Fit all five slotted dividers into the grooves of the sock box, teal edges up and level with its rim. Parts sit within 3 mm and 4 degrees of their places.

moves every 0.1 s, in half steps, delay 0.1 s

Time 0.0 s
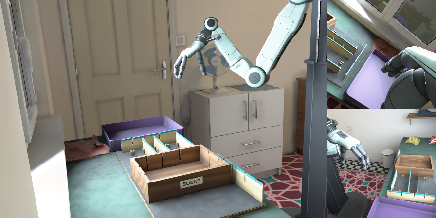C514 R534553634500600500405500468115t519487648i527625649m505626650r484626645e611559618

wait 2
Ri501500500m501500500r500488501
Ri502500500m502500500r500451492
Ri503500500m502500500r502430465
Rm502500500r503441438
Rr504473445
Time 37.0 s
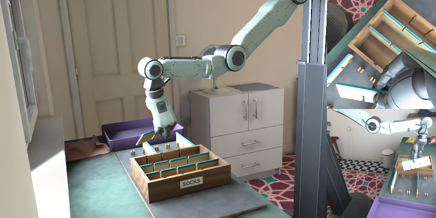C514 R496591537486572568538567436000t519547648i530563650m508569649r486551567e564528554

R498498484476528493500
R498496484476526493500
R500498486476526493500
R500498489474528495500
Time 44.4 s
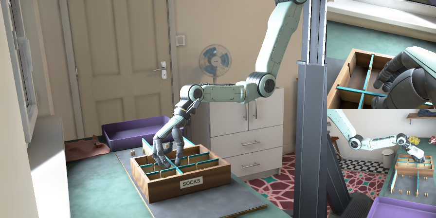C514 R503609500513591462401508486019t520539648i531573650m508580650r487548579e600560570

R518460559521494509500m500495500
R522480579527492512500m500496500
R525490587531492513500m500497500
R526496591533492515500
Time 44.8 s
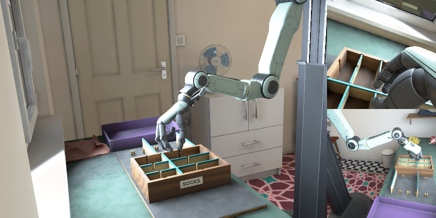C514 R506600512507597475402503483016t520539648i531573650m508575650r487548579e606563574

R526500591534490513500
R526502591536490512500
R525502590534490511500
R525504590533490512500
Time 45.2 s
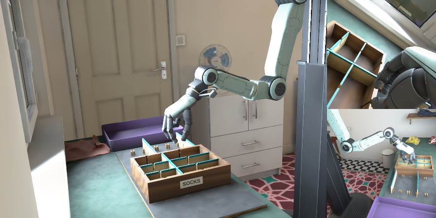C514 R511600534497600501403497476016t520539648i531573650m508574650r487548579e616567580

R526506591536492512500
R526508589536492512500
R523514586533492509500
R520520572527494506500
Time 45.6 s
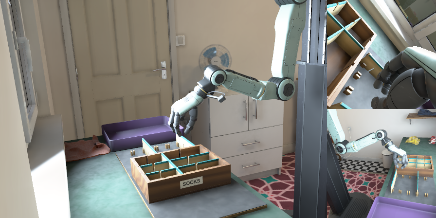C514 R516601555486596525405495468016t520539648i531573650m508574650r487548579e628569586

R512524545518496504500
R505522521511498503500
hold
hold
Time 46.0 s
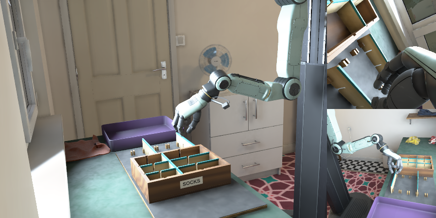C514 R519604566482591537407496465016t520539648i531573650m508573650r487548579e635569589

R501500499
hold
R500504500
R500516500
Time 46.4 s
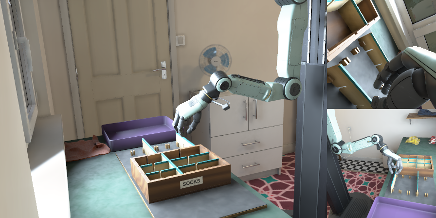C514 R519605567482590539407496465016t520539648i531573650m508573650r487548579e635569589

R500528500
R500536500
R500538500
R500534500
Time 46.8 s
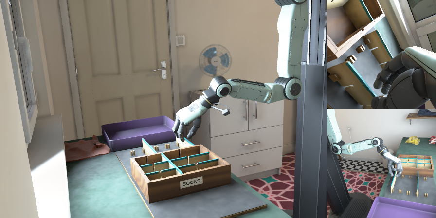C514 R519612567482590539407496465016t520539648i531573650m508573650r487548579e636569589

R500522500
hold
hold
R500500500t500499500i500499500m500499500
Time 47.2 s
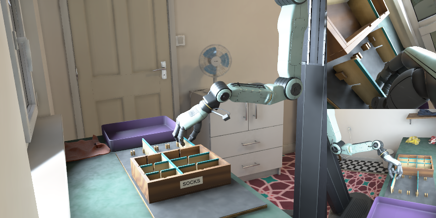C514 R519616567482590539407496465016t520539648i531573650m508573650r487548579e636569590

Rt500503500i500496500m500496500
Ri500495500m500495500
Ri500495500m500495500
Rt500503500i500495500m500495500
Rt500503500i500495500m500495500
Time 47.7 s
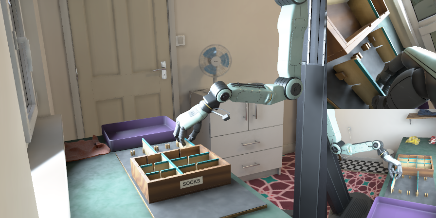C514 R519616567482590539407496465008t520541648i531569650m508569650r487548579e636569590

Ri500495500m500495500
Rt500503501i500496500
Rt500503499i500498499m500499499
Rt501508497i499497498m500498498r500501497
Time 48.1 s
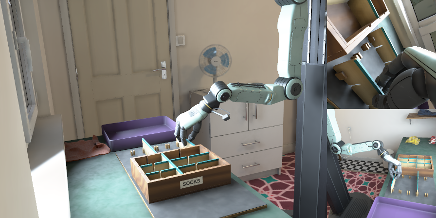C514 R519616567482590538407496465002t520543649i531564650m508564650r487548579e636569590

Rt501513495i498495497m500495497r500500496
R500494500
R500484500t501512496i499494498m499494497r500500497
R500472500r500500497
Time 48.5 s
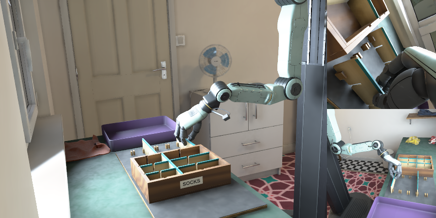C514 R519616567482590539407496465000t520545648i530563649m508564649r487548576e636569590

R500464500r500500497
R500474500r500501497
R500490500r500501497
hold
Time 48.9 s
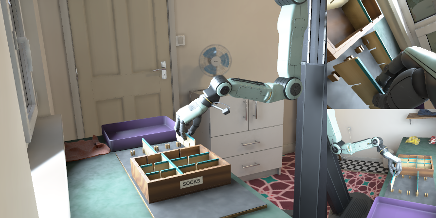C514 R519609567481590538407496464000t520545648i531563650m507564649r487549572e636569589

Rr500501497
hold
R500486500
R500468500r500502499
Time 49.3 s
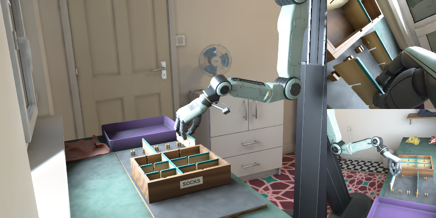C514 R519609567482590539407496465000t520545648i531563650m507564649r486550568e636569589

R500446497
R500430492
R501434467
R501452438
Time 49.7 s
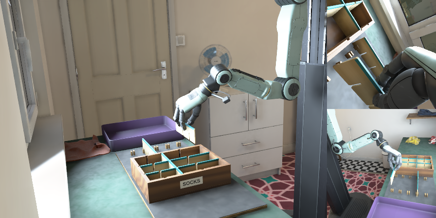C514 R519596565481590538407496464000t520545648i531563650m507564649r486552568e633569588

R500472414
R498486404501500501500
R499494400
R501498398
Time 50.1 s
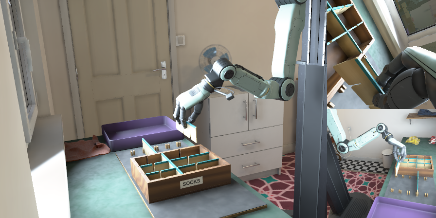C514 R519591546481590539407495465000t520545648i531563650m507564649r486552568e626568583

R502500397500498500500
R501502395501498501500
R499504402
R501506409
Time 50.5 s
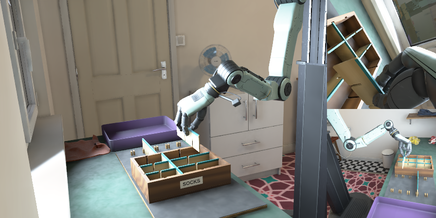C514 R519591523480589540407495464000t520545648i531563650m507564649r486552568e618566572

R500514425
R500522442
R502522463
R501518484
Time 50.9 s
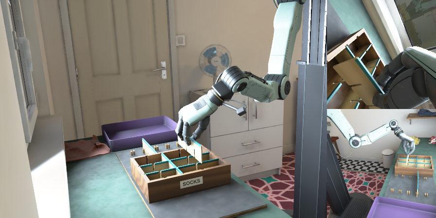C514 R519595507480589540407495464000t520545648i531563650m507564649r486552568e613562562

R500512497
R500504500
hold
hold
R500502500501500501500
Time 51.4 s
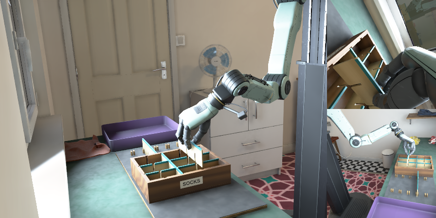C514 R519597506480589540407495464000t520545648i531563650m507564649r486552568e613562561

R501506499
R501510499
R501512499499498501500
R501512496
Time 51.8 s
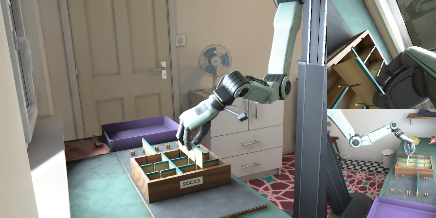C514 R519598506479589540407495464000t520545648i531563650m507564649r486552568e613562561

R501512496
R500514500499500499500
R500516503497500497500
R499510501
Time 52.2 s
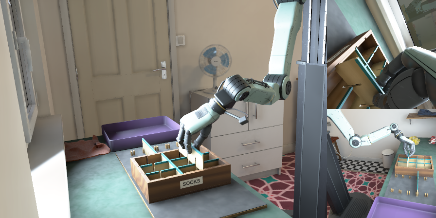C514 R519601505478589540407494463000t520545648i531563650m507564649r486552568e614562562

R500502500
hold
hold
R500510500
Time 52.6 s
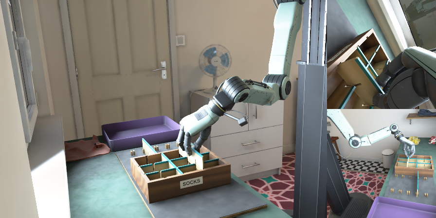C514 R519602505479590539407495463000t520545648i531563650m507564649r486552568e614563562

R499520501497500500500
R499526501
R500528500
R501530501t502512496i498493497m500495498
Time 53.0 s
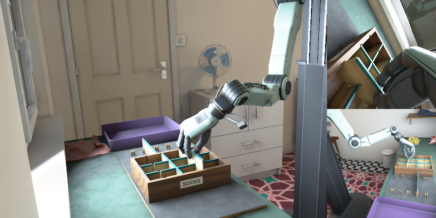C514 R519606505480590538407494463000t520545648i531563650m507564649r486552568e614563563

R500528500
R500524500
R500518500
R501514501
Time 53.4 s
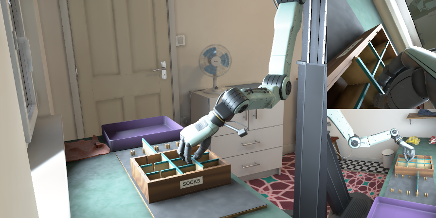C514 R519612505480590538407494463000t520545648i531563649m508563649r486552568e614563563

Rt501509497i499495498m500496498
Rt500503499i500498499m500499499
Rt500499500i500501500m500501500
R500498500
Rt500499500m500501500
R500498500i500501500m500501500
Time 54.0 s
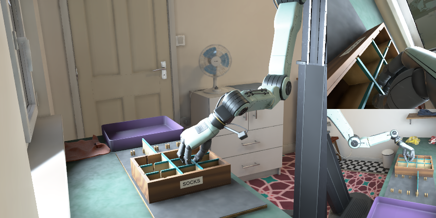C514 R519614506479590538407494463002t520543648i531564650m508565649r486552568e615563564

Rt500497500i500503500m500503500
Rt500494500i500508500m500507500r500498503
Rm500507500r500499506
Rt500497500m500505500r500499506
R500492500t500500501i500502500r500499507
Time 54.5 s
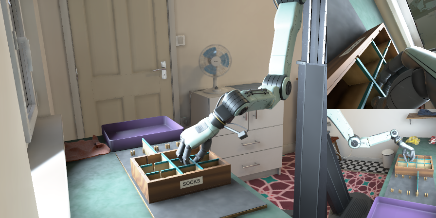C514 R519614506479590538407494463014t520538648i531571650m508571649r487550571e615563564

R500476500t500501500m500501500r500499505
R494458506r500498505
R486446517t500501500
R472448535503502500500
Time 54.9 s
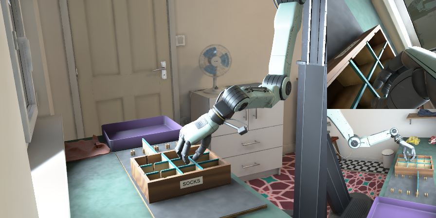C514 R519610506479590537407494463016t520538649i531573650m508573649r487549577e614563564

R454466553
R442484569503500500500
R434494578503500500500
R434498581
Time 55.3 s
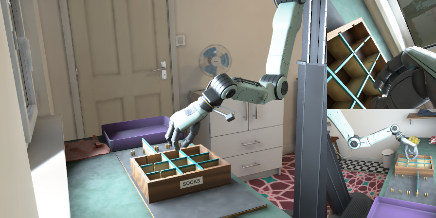C514 R510601517480590539407495464016t520539649i531573650m508573649r487548580e611563566

R434498581503500500500
R434500581504500501500
R434500578
R437506575
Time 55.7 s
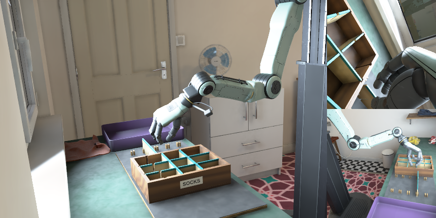C514 R494600535480589541407496464016t520539649i531573650m508573649r487548580e605562571

R441512571503500500500
R455518556
R474522533
R489520514
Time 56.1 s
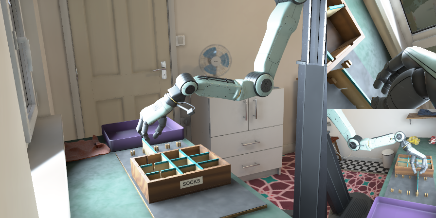C514 R483602550481589542407497464016t520539649i531573650m508573649r487548580e598560574

hold
R500502500
hold
R500500500501502501500
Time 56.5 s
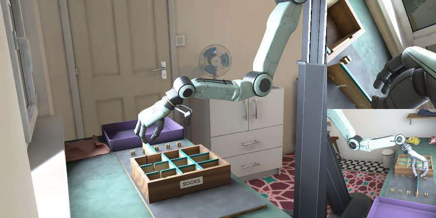C514 R480606553480588542407497464016t520539649i531573650m508573649r487548580e598560575

hold
R500500500500500500500
R500504500
R500514500
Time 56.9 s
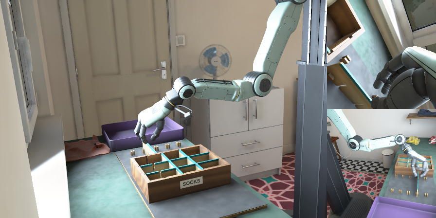C514 R480606553480588543407496464016t520539649i531573650m508573649r487548580e598560574

R501528499
R501538499
R500538500
R500532500
